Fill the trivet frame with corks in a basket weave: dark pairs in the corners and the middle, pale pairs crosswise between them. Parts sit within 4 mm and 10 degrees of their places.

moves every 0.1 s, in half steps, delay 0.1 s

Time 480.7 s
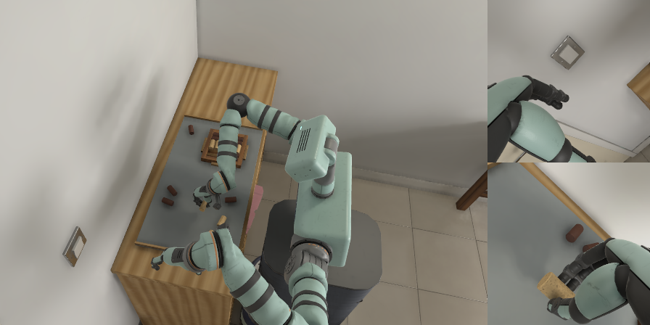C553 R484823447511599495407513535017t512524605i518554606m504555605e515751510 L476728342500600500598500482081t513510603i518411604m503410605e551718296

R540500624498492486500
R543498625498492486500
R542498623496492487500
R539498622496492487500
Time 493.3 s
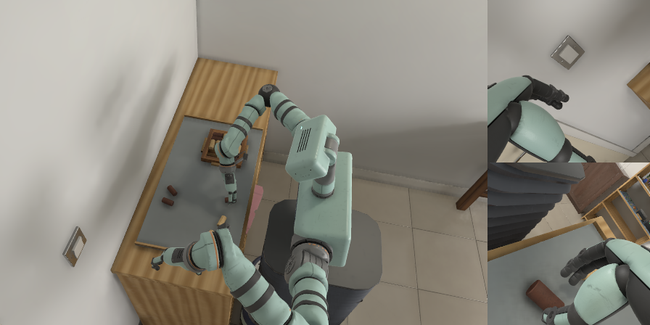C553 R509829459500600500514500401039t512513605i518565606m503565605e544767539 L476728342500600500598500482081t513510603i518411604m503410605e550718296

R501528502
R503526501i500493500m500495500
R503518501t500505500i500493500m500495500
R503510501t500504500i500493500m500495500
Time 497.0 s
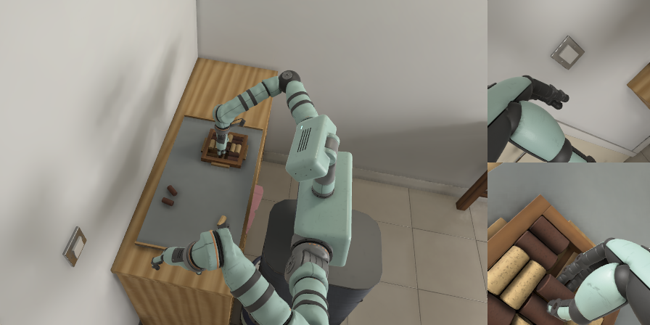C553 R500832522510590542476544413017t512522605i518552606m503554605e562755546 L476728342500600500598500482081t513510603i518411604m503410605e551718296

hold
hold
R502500499t501505499i500496499m500499499
Rt499500500i500499500m500499500
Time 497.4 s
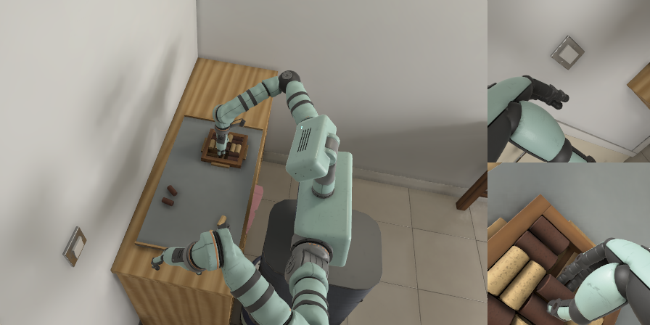C553 R500832521510590542476544413017t512522605i518552606m503554605e562755546 L476728342500600500598500482081t513510603i518411604m503410605e550718296

Rt500499500i500501500m500501500
Rt500499500i500502500m500502500
Rt500499500i500503500m500503500
R501494502t500498500i500504500m500503500
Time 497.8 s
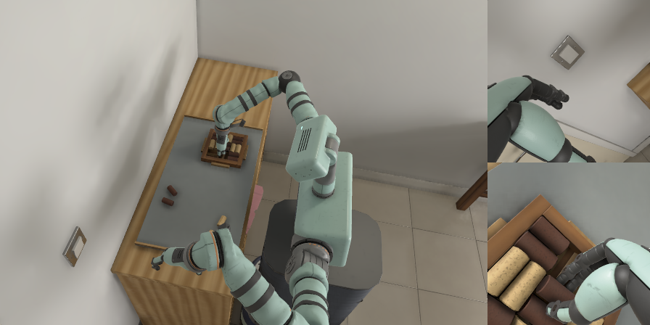C553 R500833521510590543476544413020t511520605i518552606m503555605e562755546 L476728342500600500598500482081t513510603i518411604m503410605e550718296

R501486502t501492500i500513500m500508500
R501476497i499516499m500509500
R503464491498496501500t501495500i499509500
R503458478496488499500i500502500m500503500
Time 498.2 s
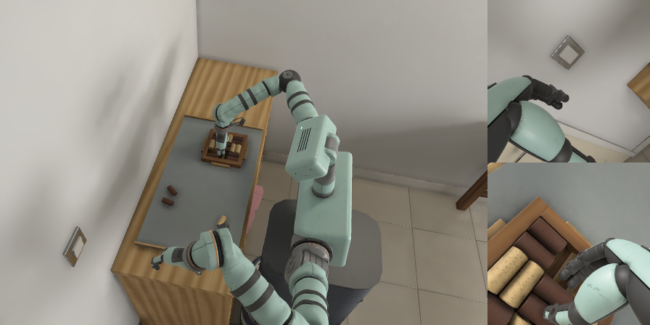C553 R500830521510590542476544413035t512515605i518563606m503562605e563754546 L476728342500600500598500482081t513510603i518411604m503410605e550718296

R503466444492474501500t501500500i500498500
R501478413488460502500e470500493
R501488392484450501500
R501494380480444498500
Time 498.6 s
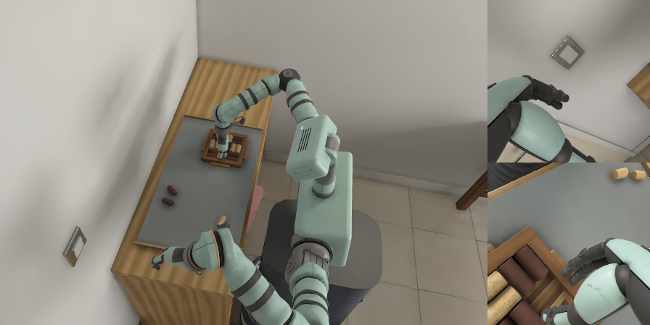C553 R500823510502592538493538408039t513513605i518565605m503565605e560752545 L476728342500600500598500482081t513510603i518411604m503410605e551718296

R502498375482442495500
R502498375482442495500
R500496376481442494500
R500496376482442491500
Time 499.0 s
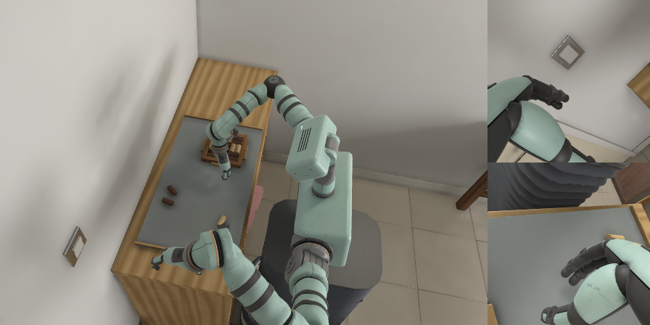C553 R500823482491597523535525410039t513513605i518565605m503565605e545759540 L476728342500600500598500482081t513510603i518411604m503410605e551718296

R500498376484444488500e403530426
R500502376484444488500
R499510380486444488500
R498520391489448487500
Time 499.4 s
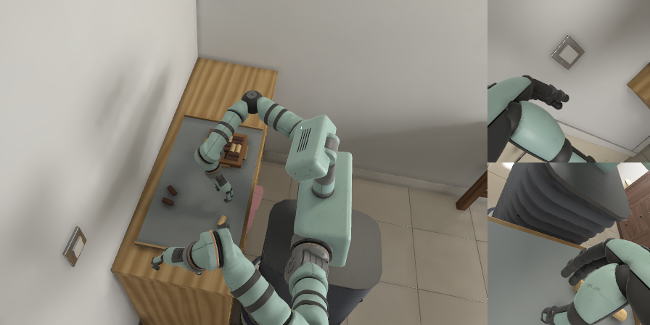C553 R501824453493599507573510433039t513513605i518565605m503565605e524766523 L476728342500600500598500482081t513510603i518411604m503410605e551718296

R501522418492462490500
R502518449494478496500
R503510478497490499500
hold
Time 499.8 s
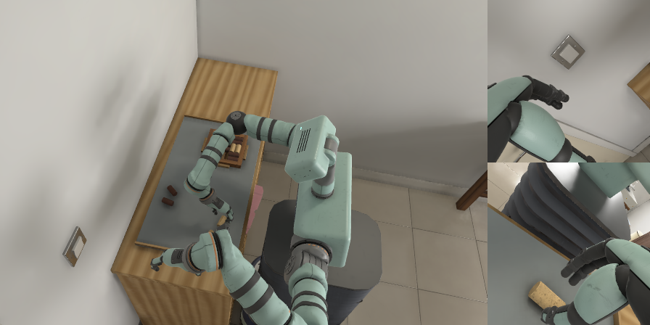C553 R501828434500600500590500457039t513513605i518565605m503565605e513773504 L476729342500600500598500482081t513510603i518411604m503410605e551718296

hold
hold
R501514502t500504500i500497500m500497500
R501530502t500506500i500495500m500495500
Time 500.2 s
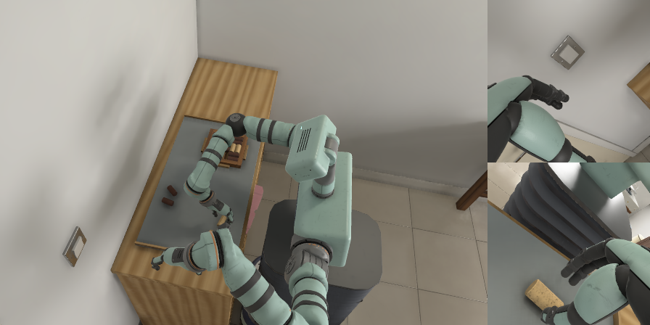C553 R501829433500600500591500459039t513513605i518565605m503565605e512773503 L476728342500600500598500482081t513510603i518411604m503410605e551718296

R501528504i500495500m500495500
R503518503t500506500i500495500m500495500
R503508501t500505500i500495500m500495500
Rt500506500i500495500m500495500
